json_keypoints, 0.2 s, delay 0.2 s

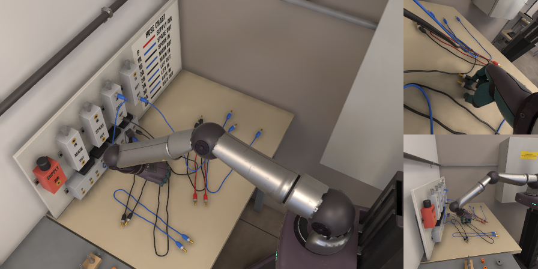R 595 -178 15, 4 -20 -98, -97 -23 0, 12, tips 15 28 124, 15 66 125, 6 43 74, -10 40 66, -21 39 59. Base. Camera 245 507 1280, 16 -57 -80, -96 -27 0
{"arm": {"points": [589.5, -153.6, 132.1, 610.2, -173.8, 14.6, 579.3, -181.2, 14.7], "thumb": [14.7, 27.9, 123.9], "index": [15.4, 66.1, 125.2], "middle": [6.4, 43.1, 74.3], "ring": [-9.6, 39.9, 65.9], "little": [-21.0, 39.1, 59.4]}, "base": [0.0, 0.0, 0.000]}

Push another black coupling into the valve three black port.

{"arm": {"points": [590.8, -156.2, 131.4, 611.6, -176.5, 13.9, 580.5, -183.9, 14.0], "thumb": [15.4, 28.1, 125.0], "index": [14.7, 66.7, 125.1], "middle": [6.3, 43.1, 74.3], "little": [-20.8, 39.0, 59.5]}, "base": [0.2, 0.0, 0.000]}
